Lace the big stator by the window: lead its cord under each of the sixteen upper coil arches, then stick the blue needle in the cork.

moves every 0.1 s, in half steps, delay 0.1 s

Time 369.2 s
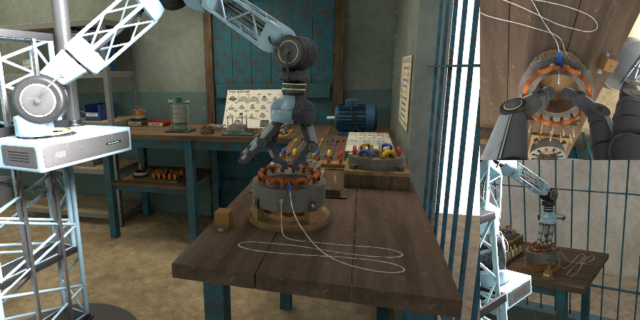C513 R531562501493600501401493509010t500480675i530618663m500513677r470620661e449437553

R499530499
R499520499i500503497
Ri500504496
R500504497
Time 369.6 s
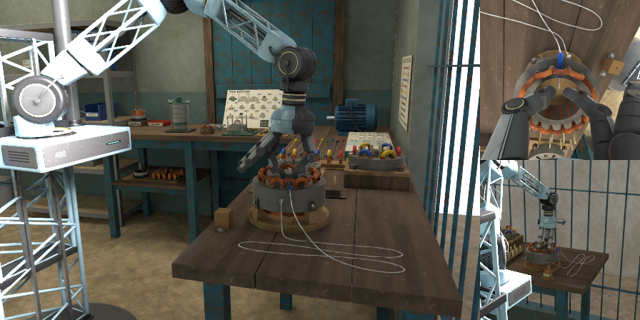C513 R531567502493600501401493509011t500481676i530621660m500516678r470625657e452439553

Ri500503497
Ri500503497
R497504497
R499512493500498500500i500503497e510518521
R499522490500496500500t500503499i500506495m500499500e512522519
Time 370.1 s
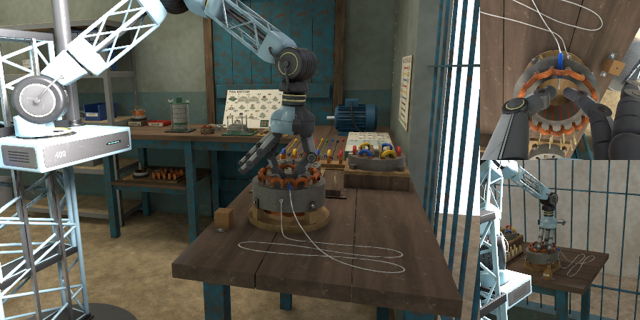C513 R531568501493600501401493508011t500481676i530619662m500516678r470625657e452440553

R500522494t500506499m500496500
R500514497t500506500
Ri500503497m500495500
Rt500504500m500495500
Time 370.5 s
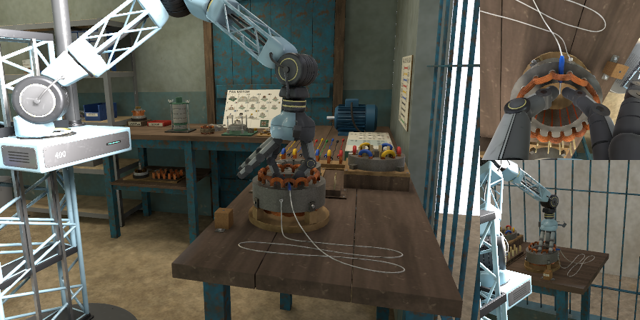C513 R531571500493600500400493507002t500487676i530624658m500513678r470625657e454442553

Rt500505500m500495500
Rt500501499m500499499
Rt500504498i500502498m500494497r500497502
Rt500506497i500498502m500490495r500493506
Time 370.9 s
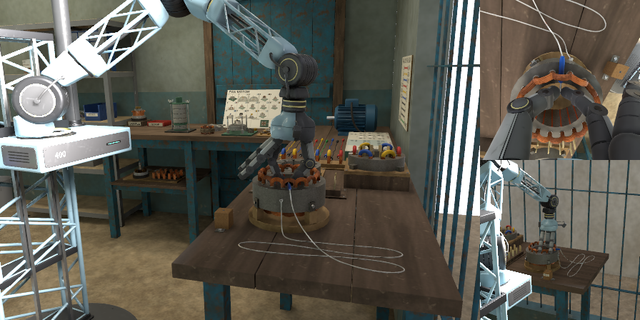C513 R531571500493600500400493507000t500488676i530621660m500511678r470625657e453442553

Rt500507497i500494505m500489495r500493506
R499500501t500507497i500492506m500489495r500492506
R500498511i500492506r500492506
R501498524499502501500i500493505r500492506
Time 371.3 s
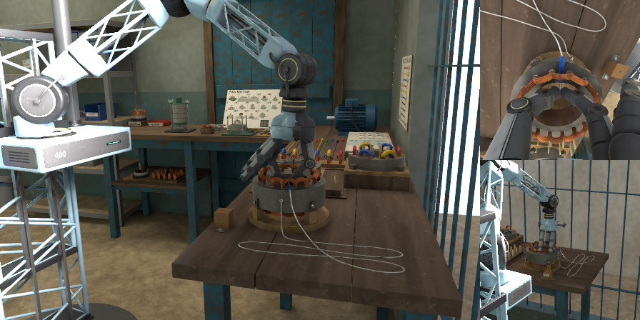C513 R531571501493600500400493507000t500489676i530614666m500510677r470616664e453442553

R502498534i500493504m500490496r500492505
R504500535500500500500i500494504r500492505
R502500531500494500500i500495503r500492505
R501500524501484501500i500494503r500492505
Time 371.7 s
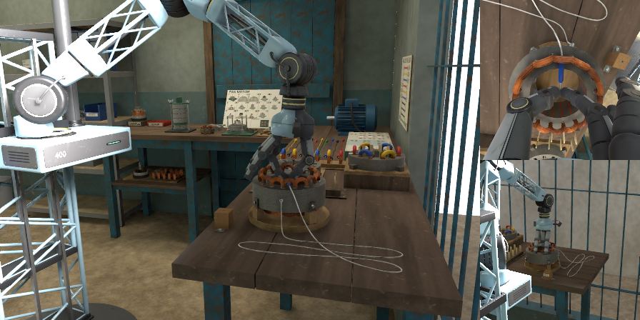C513 R532570508493600500401493507000t500489675i530607671m500510677r470607670e452441557

R501502513501472501500i500496502r500492505
R501502501501466499500i500496502r500494503
R499502499501464499500i500496502
R499500499500466500500
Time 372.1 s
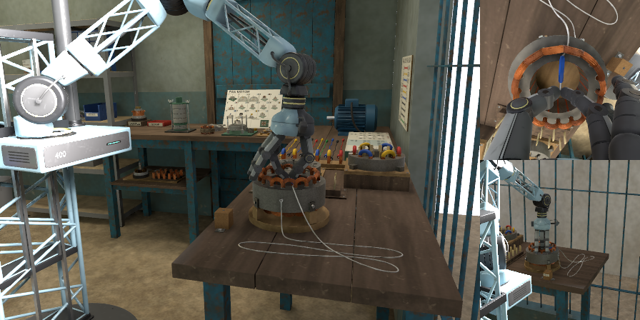C513 R532570511493600499402493483000t500489675i530601674m500510677r470598675e451439557

R500502500500474500500r500498500
R499502499500484500500i500497501r500498501
R497502497
hold
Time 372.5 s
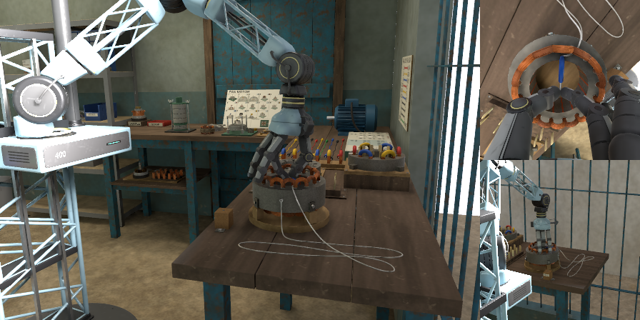C513 R532570511493600498405493470000t500489675i530597675m500510677r470596676e450438556

Ri500498501r500498500
hold
R503502492503500500500
R507500479507502502500
R510498465511502503500
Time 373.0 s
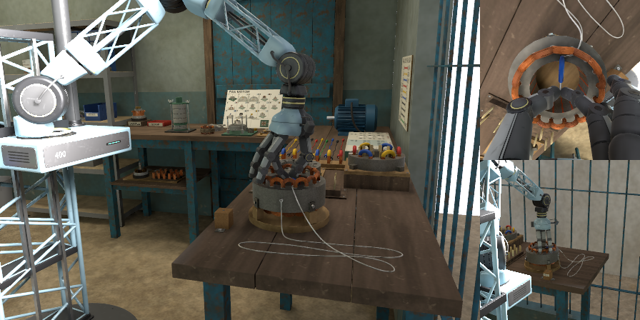C513 R533570509493600500405493470000t500489675i530595676m500510677r470594676e451439553

R513496454517502506500
R513496451520500506500
R512498455521500505500
R509498466518500505500
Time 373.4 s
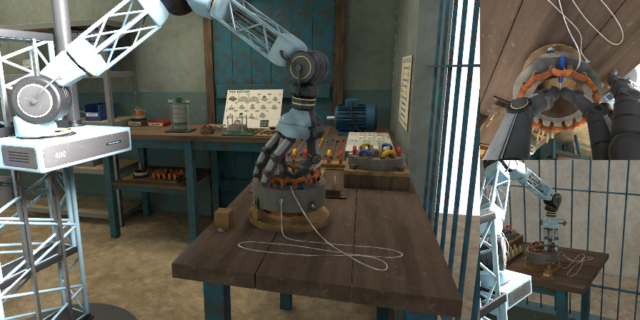C513 R536569501489599511405493470000t500489675i530595677m500510677r470594676e455442544

R506498477513500504500
R502502487507500502500t500504499m500494498
R500502494t500501500m500499500
Rt500499500m500501500
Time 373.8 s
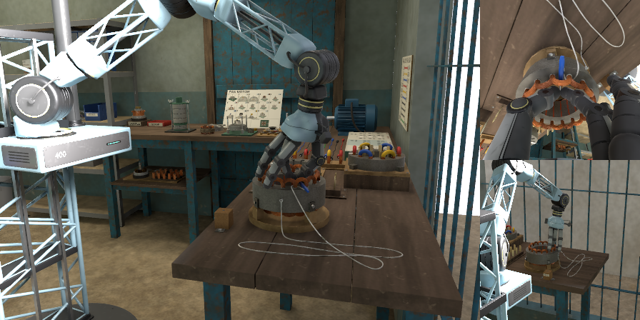C513 R537568498487597518405493470000t500489676i530595677m500510678r470594676e458445535

R501502496
R500494497t500499499m500501499
R497480500494498497500t500498500
R497468494489498494500t500497500i500504498m500502500r500504498
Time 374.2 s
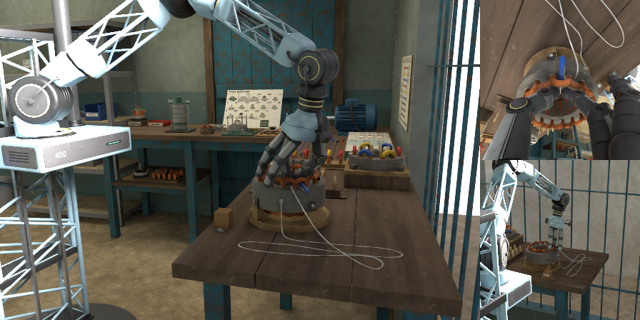C513 R537567497487598518405493470001t500487675i530595677m500512677r470594676e458445535

R503464480485500493500t500493500i500516491m500506500r500516492
R509474461486500491500t500492500i500520488m500507501r500520489
R514492445486500486500i500519488r500517490
R514512445488502484500i500515490r500516489
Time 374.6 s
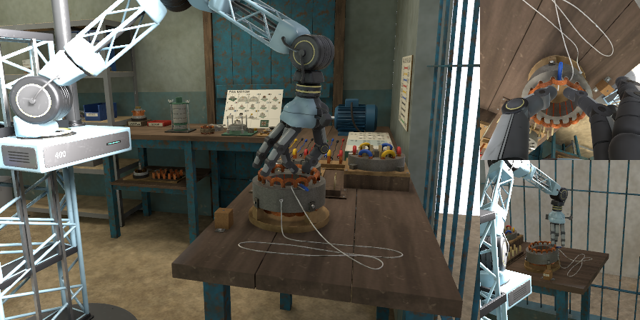C513 R538560492493599508405496469013t500481676i530610668m500517678r470610668e454440538

R511530459487502490500i500511492
R509536475490500496500i500507494m500501500r500509493
R503530489
R500516494i500501499
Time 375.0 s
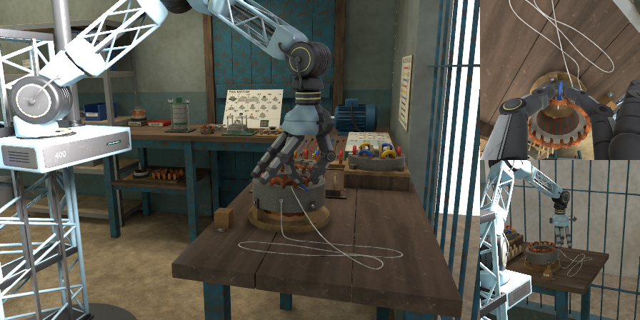C513 R541566484499600500405500470017t500479676i530623659m500519678r470623659e455441538

Ri500505496
Ri500505496
Ri500503497
hold
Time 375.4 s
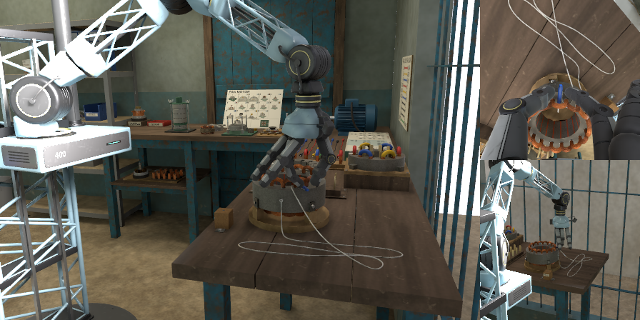C513 R541567484500600500405500470017t500478676i530625657m500519678r470624657e456442538

R499508499500502500500i500501499
R499520499500506500500i500503497
R497526497500506500500t500503500i500503497m500497500
R497522497t500504500m500495500
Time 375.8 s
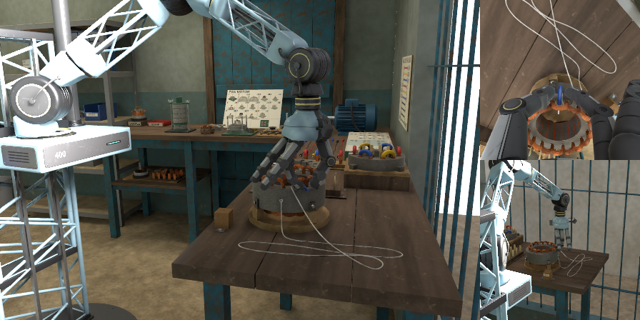C513 R541569484500600500404500473017t500478676i530622659m500519678r470624657e456443538

R497512497t500504500
R499506499t500504500m500495500
Rt500504500m500495500
Rt500504500m500495500
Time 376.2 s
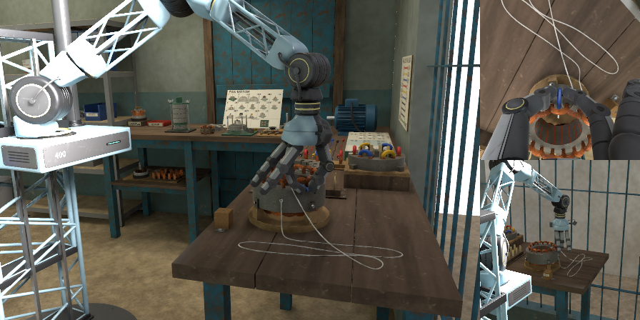C513 R540571484500600500404500473008t500483676i530621660m500514678r470624657e457444538

R502500493t500501500m500499499
R503498483t500504499i500502498m500493497r500498501
R508496470500498500500t500508497i500498501m500487495r500495505
R512498458500496500500t500511496i500494505m500483494r500493506
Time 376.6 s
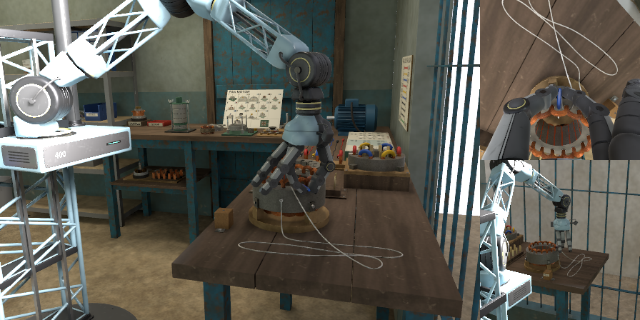C513 R541571482500600500404500473005t500484676i530621661m500512678r470623658e457444537

R521500449501492499500t500510496i500493506m500485494r500492506
R531502442501488499500i500494504r500492506
R543502444500482500500i500495503m500486494r500492506
R559502454500476500500i500496503r500492505
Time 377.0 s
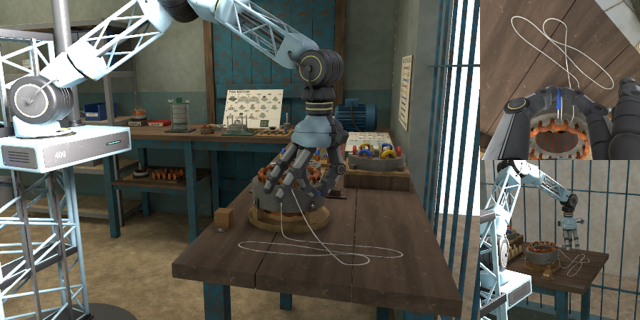C513 R546570471500600500406500466003t500484676i530611668m500510678r470614665e460449530

R564502474500470500500i500493504r500492505
R561502500499468499500i500493504r500492505
R542502526500470497500i500497502r500492505
R516502551500474497500i500496502r500492504
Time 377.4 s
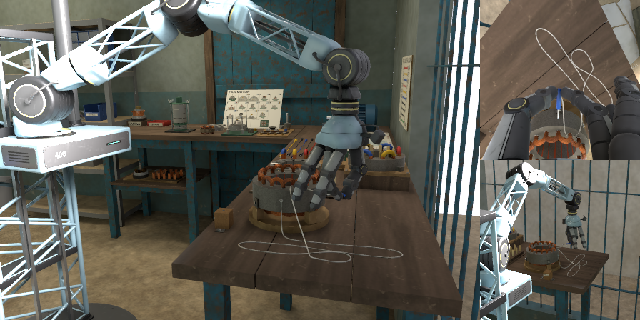C513 R559570468499600500416499446003t500484676i530604672m500510678r470605671e466459522

R493502556499480499500
R484500549500488500500i500498501
R484500532i500497501r500496502e495488544
hold
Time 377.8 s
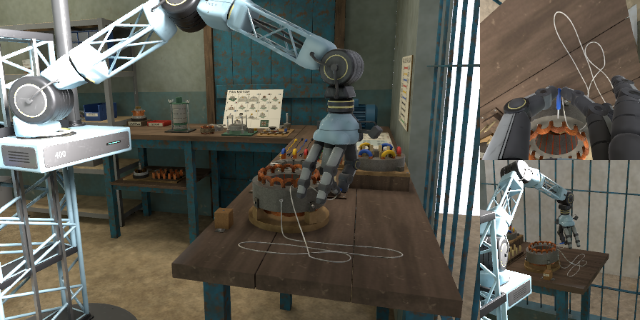C513 R558570479500600500423500436003t500484676i530601674m500510678r470598675e464456527

R497502503
Ri500496501
hold
Ri500496501
R497502500
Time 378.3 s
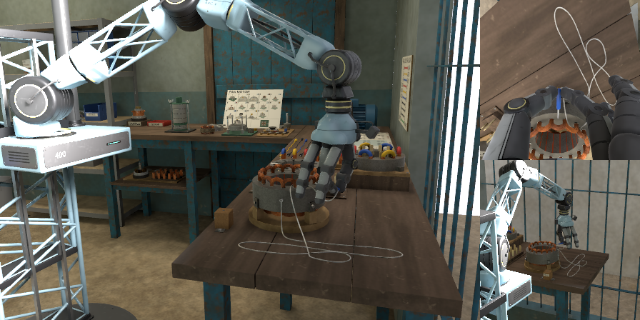C513 R558570480500600500423500436003t500484676i530596675m500510678r470595677e464455529

R489500508494500494500
R477498519489502489500
R468494533483502486500
R465494539479500484500
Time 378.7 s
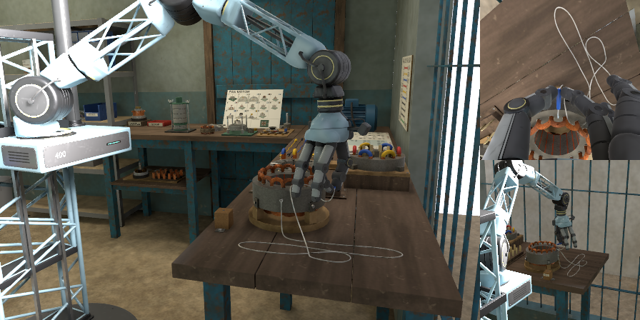C513 R555570483505600495422501437003t500484676i530594676m500510678r470595677e461450533

R465494539479500484500
R468494533480500486500
R478498521486500488500
R489502511492500494500t500508497m500489496
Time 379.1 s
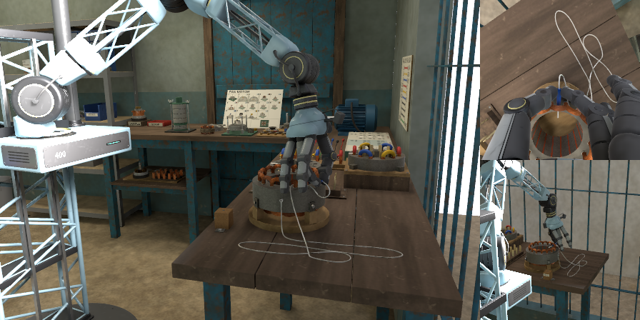C513 R548568491517597481423500437003t500484676i530594676m500510678r470595677e452439548

R494502503t500503499m500496499
Rt500499500m500501500
hold
R499500499t500499500
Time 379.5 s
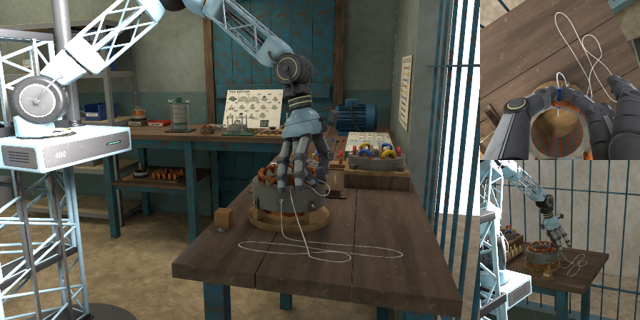C513 R548568492518596478423500437006t500483676i530594676m500512678r470595677e450438552

R503486497504498504500t500499500m500501500
R504470496511498509500t500497500i500504498m500504500r500504498
R496464504515500516500t500496500i500512494m500506500r500512493
R483468520517500520500t500500499i500516491m500502500r500517491
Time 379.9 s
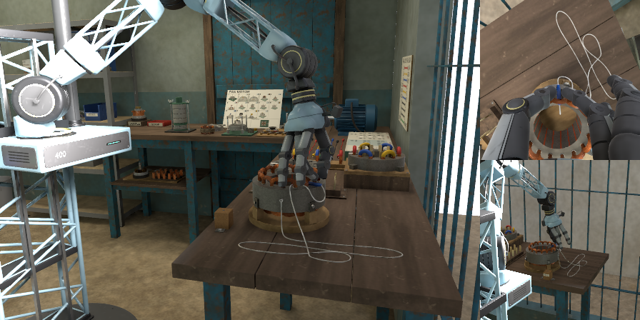C513 R548564492514598483423500436009t500481677i530595675m500514678r470596676e450437550

R473484535514500523500t500501499i500520488m500502500r500517490
R467502541511500523500r500516489
R470526535511500517500i500514490r500512490
R478538527511500511500i500509493r500510492
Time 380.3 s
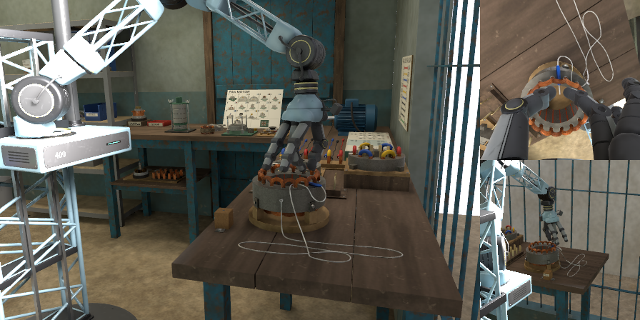C513 R542561500499600492423494436012t500481676i530616663m500517678r470616664e450437548

R487536513507500507500i500506496
R494524503i500504497r500504497
R497512500r500501499
hold
